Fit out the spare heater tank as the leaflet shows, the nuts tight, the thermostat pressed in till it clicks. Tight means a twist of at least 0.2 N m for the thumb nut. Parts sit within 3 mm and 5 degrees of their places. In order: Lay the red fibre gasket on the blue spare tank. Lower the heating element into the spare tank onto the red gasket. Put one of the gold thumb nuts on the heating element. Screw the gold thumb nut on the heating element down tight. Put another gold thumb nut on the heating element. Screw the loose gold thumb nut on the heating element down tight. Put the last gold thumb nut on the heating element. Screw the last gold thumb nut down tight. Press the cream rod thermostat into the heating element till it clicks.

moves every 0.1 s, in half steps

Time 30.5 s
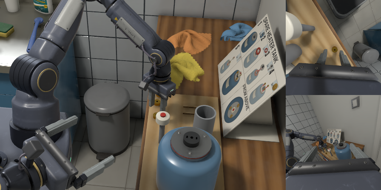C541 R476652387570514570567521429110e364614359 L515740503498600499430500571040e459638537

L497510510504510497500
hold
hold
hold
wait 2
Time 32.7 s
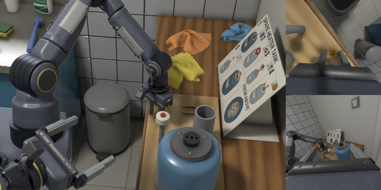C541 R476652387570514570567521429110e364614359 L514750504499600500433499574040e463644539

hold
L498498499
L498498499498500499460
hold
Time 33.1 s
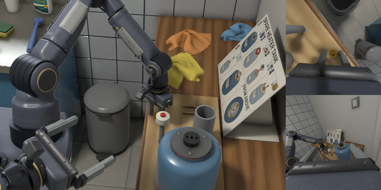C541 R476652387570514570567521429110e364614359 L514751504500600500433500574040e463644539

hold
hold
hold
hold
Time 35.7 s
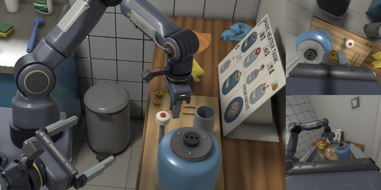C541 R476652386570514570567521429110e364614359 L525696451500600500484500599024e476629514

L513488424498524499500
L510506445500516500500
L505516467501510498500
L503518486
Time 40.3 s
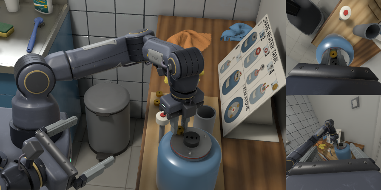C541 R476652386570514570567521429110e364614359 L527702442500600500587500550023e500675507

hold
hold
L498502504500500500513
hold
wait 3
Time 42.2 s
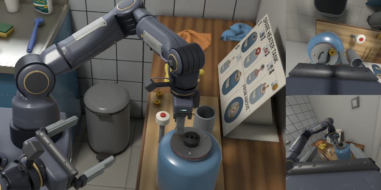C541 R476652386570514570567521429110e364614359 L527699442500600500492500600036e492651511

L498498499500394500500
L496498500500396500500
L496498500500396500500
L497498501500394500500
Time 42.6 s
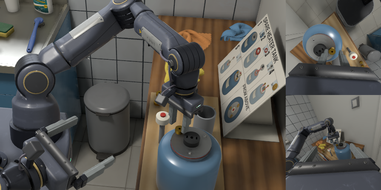C541 R476652386570514570567521429110e364614359 L527699442500600500425500566036e490644510

L498498499500394500500
L498498499500394500500e489476495
L497498501500394500500
L497500501500396500500
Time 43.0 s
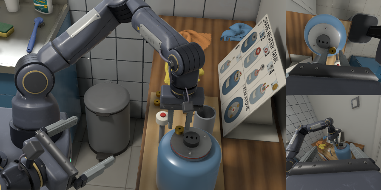C541 R476652386570514570567521429110e364614359 L527699442500600500400500495036e487639509

L497498501501394498500
L496498498501394498500e487476489
L496498498500394500500
L497500501500394500500
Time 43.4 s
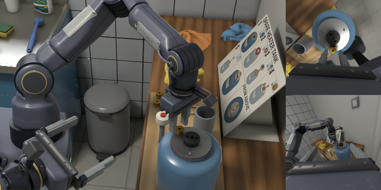C541 R476652386570514570567521429110e364614359 L527699441500600500433500426036e484633507

L497498501500396500500
L497498501500408500500
L498498499500448500500
L498498499500482500500
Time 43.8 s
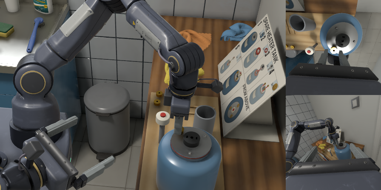C541 R476652386570514570567521429110e364614359 L527699441500600500487500401036e482629504

hold
hold
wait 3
L497504501
L498510499
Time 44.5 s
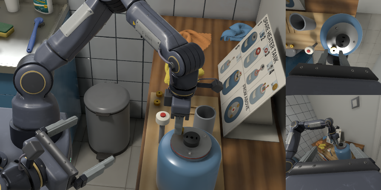C541 R476652386570514570567521429110e364614359 L527699441500600500488500401036e482629504

L498514499
L498512499
L497508501
L497504501
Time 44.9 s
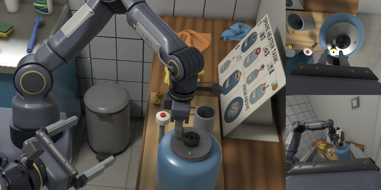C541 R476652386570514570567521429110e364614359 L527702441500600500488500401036e483630504

hold
hold
L497498501498500499495
hold
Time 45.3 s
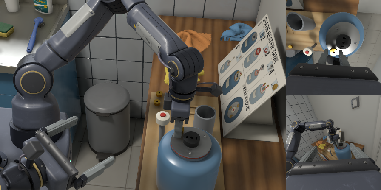C541 R476652386570514570567521429110e364614359 L527702441500600500488500401036e482630504

hold
hold
L498500499500500500495
hold
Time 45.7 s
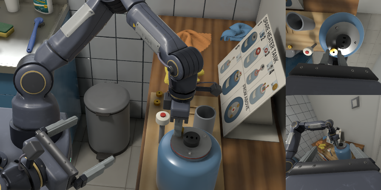C541 R476652386570514570567521429110e364614359 L527702441500600500488500401026e482630504

L499498502501500498495
L499498502
L499498502500506500495
L498498504500540500500
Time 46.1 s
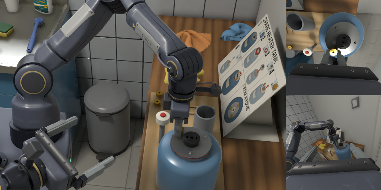C541 R476652386570514570567521429110e364614359 L527702441500600500486500401024e482630504

L498498504500578500500e513524515
L500498504500596500500
L500498504500600500505
L500498504500602500500
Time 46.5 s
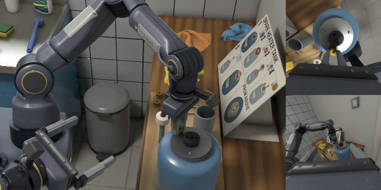C541 R476652386570514570567521429110e364614359 L527702442500600500430500429023e485635507

L501498503500602500500
L501498503500600500500
L501498503500594500510e513528509
L499498502500564500507
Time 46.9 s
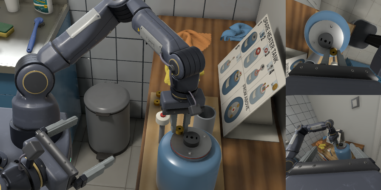C541 R476652386570514570567521429110e364614359 L528702442500600499400500493023e488640509

L499498502500524500500
L497498501500462500500
L494498499500412500500
L493498496500388500500
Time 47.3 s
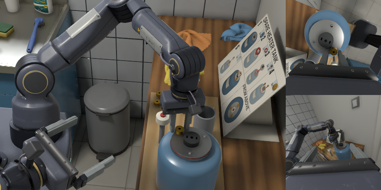C541 R476652387570514570567521429110e364614359 L527702442500600500403500475030e487638509

L495498497501386498500e487474489
L495498497501388498500
L495498497500384500500
L496498498500384500500
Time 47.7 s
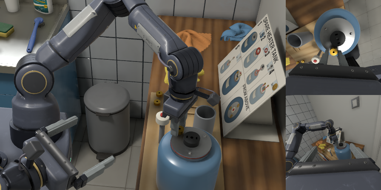C541 R476652386570514570567521429110e364614359 L527702442500600500454500411030e484632506

L497498496500392500495
L497498496500428500500
L498500499500476500500
L499500502498538499500
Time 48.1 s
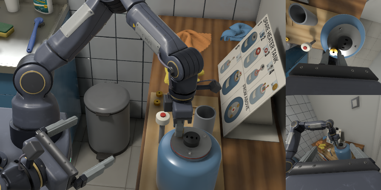C541 R476652386570514570567521429110e364614359 L527702441500600500504500400025e482629503

L500500504498586499495e511524519
L499498506500610500500
L500498504500614500500
L500498504500614500500
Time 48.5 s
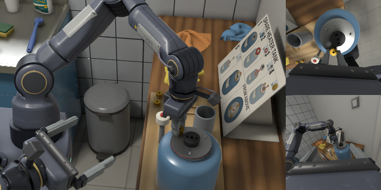C541 R476652386570514570567521429110e364614359 L527702442500600500437500422023e485634507

L501498503500612500495
L501498503500614500500e516534512
L501498503500610500510
L499498502500570500507
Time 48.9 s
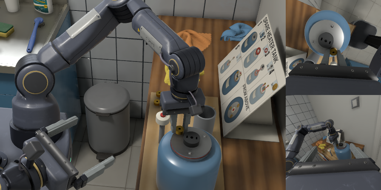C541 R476652386570514570567521429110e364614359 L528702442500600500400500492023e488640509

L499498502500526500500
L497498501500464500500
L496500500500414500500
L493500496500392500500e488474492
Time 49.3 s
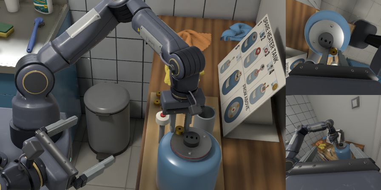C541 R476652386570514570567521429110e364614359 L528702442500600500403500474030e487638509

L495498497500386500500e487474491
L495498497500384500500
L495498497501386498500
L495498497501388498500
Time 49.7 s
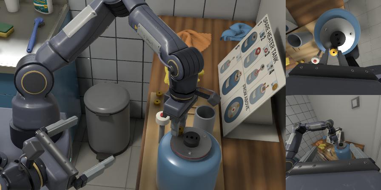C541 R476652386570514570567521429110e364614359 L527702442500600500454500411030e484632506

L497498496500392500495e489478486
L499498497500426500500
L498498499500474500500
L497498501500538500495
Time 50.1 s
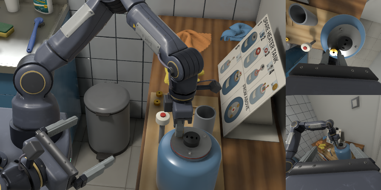C541 R476652386570514570567521429110e364614359 L527702441500600500505500400025e482629504

L498498504500588500500
L499498506500610500500
L500498504498614499500e514532521
L500498504500616500495
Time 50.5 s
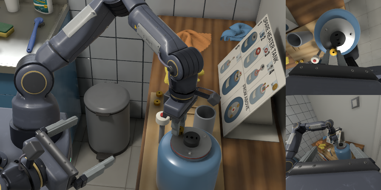C541 R476652386570514570567521429110e364614359 L527702442500600500438500421023e485634507

L501498503500616500500
L501498503500616500500
L502498501500608500510
L500498500500572500507
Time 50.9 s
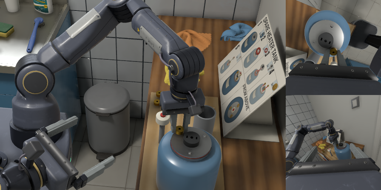C541 R476652386570514570567521429110e364614359 L528702442500600500400500493023e487640509

L499498502500524500500
L497498501500464500500e498496499
L496498500500414500500
L492500498500388500500
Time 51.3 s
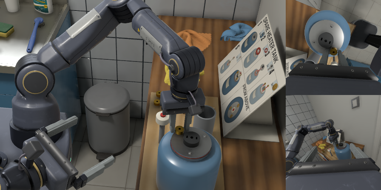C541 R476652386570514570567521429110e364614359 L528702442500600500403500475030e487639509

L494500499500386500500
L495498497500386500500
L496498496500384500500e488474488
L496498496500386500500
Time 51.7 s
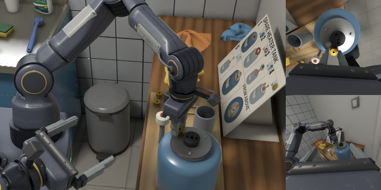C541 R476652386570514570567521429110e364614359 L527702441500600500454500411030e484632506

L496498498500392500495
L498498499501430498500
L498498499501474498500
L497500501500538500500
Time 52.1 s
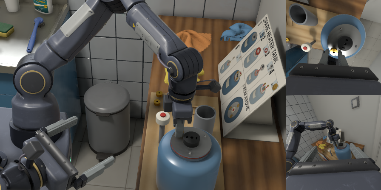C541 R476652386570514570567521429110e364614359 L527702441501600501504501400030e482629504

L498498504500586500500
L500498504500608500500e514532521
L502498505500612500500
L502500505500616500500
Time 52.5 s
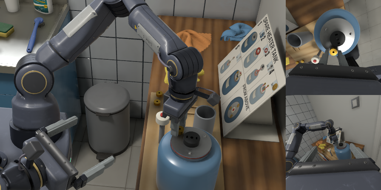C541 R476652386570514570567521429110e364614359 L527702442500600500437500422029e485634507

L501500503500612500500
L501500503500612500495
L502498501500606500500
L500498500500570500500
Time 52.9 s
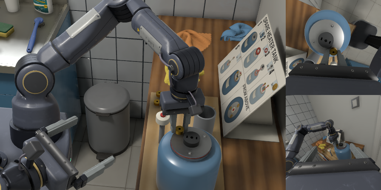C541 R476652386570514570567521429110e364614359 L528702442500600500400500492024e487640509

L498498499500526500505
hold
hold
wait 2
L498498499500504500510
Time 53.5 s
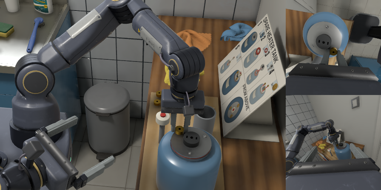C541 R476652386570514570567521429110e364614359 L528702442500600500400500503024e488640509

L498496499500500500506e504508502
L496496500500460500500
L496498500500414500500
L494498499500390500500
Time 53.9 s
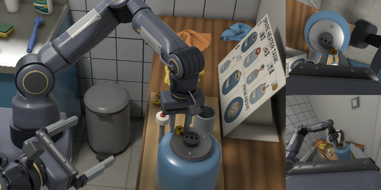C541 R476652386570514570567521429110e364614359 L528702442500600500403500475030e487639509

L494500499500386500500
L495500497500384500500
L495498497498386499500e487476489
L497498496498386499500
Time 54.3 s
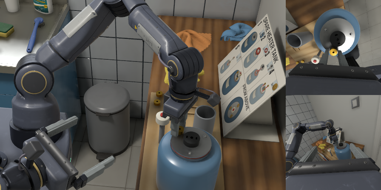C541 R476652386570514570567521429110e364614359 L527702441500600500454500411030e484633506

L496498498500392500495
L496498498500426500500
L498498499500474500500
L499500502500538500495
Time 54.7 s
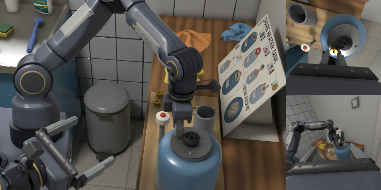C541 R476652386570514570567521429110e364614359 L527702441500600500505500400025e482629504

L500498504500588500500
L500498504500610500500
L502498505501614498500e515532519
L503498504500612500495
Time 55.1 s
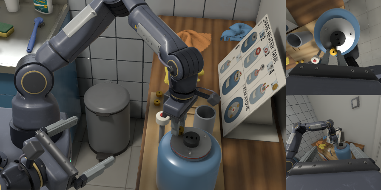C541 R476652386570514570567521429110e364614359 L527702442500600500437500422024e485634507

L503498504500612500500
L502498501498616499500
L502498501498608499510
L500498500500574500506
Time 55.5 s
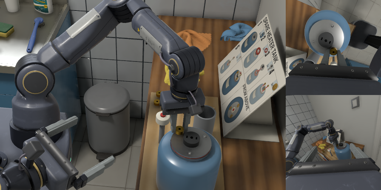C541 R476652386570514570567521429110e364614359 L528702442500600499400500492024e487640509

L498498499500526500500
L496498500500464500500e498496499
L496500500500412500500
L494500499500390500500
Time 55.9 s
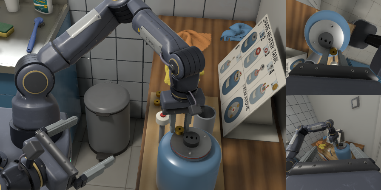C541 R476652386570514570567521429110e364614359 L528702442500600500403500474030e487639509

L494498499500386500500
L495498497500386500500
L496498496501386498500e487474485
L496498496501384498500
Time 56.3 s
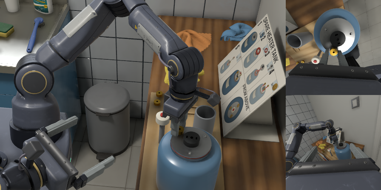C541 R476652386570514570567521429110e364614359 L527702441500600500453500412030e484633506

L496498498500390500495
L498498499500428500500
L498498499500476500500
L497500501500538500495
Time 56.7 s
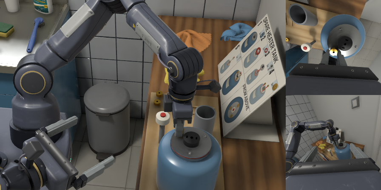C541 R476652386570514570567521429110e364614359 L527702441500600500504500400025e482629504

L498500504500588500495
L499500506500610500500
L500500504500614500500e517532520
L500500504500616500495
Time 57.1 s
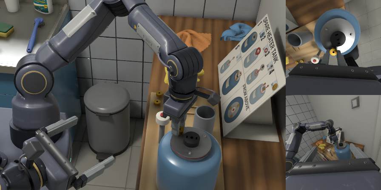C541 R476652386570514570567521429110e364614359 L527702442501600500438500421023e485634507

L501500503500616500500
L501500503500614500500
L502500501500608500510
L500500500500572500507e511524505
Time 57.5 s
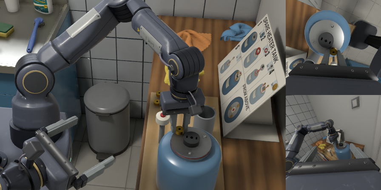C541 R476652386570514570567521429110e364614359 L528702442500600500400500492023e488640509

L497498501500526500500
L496498500500462500500
L494500499500414500500
L494498499500390500500
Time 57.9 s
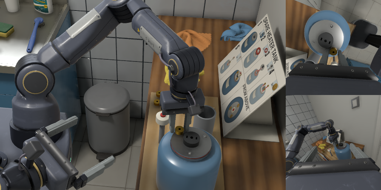C541 R476652386570514570567521429110e364614359 L527702442500600500403500475030e487639509

L496498500500384500500e487474489
L496498498500386500500
L496498496500386500500
L496498496500384500500
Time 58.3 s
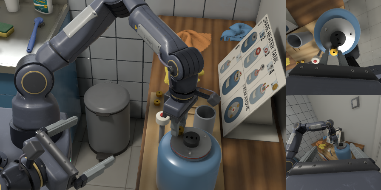C541 R476652386570514570567521429110e364614359 L527702442500600500454500411030e484633506

L497498496500392500495
L498498499500428500500
L497498501501474498500
L497500501501536498500e506512510
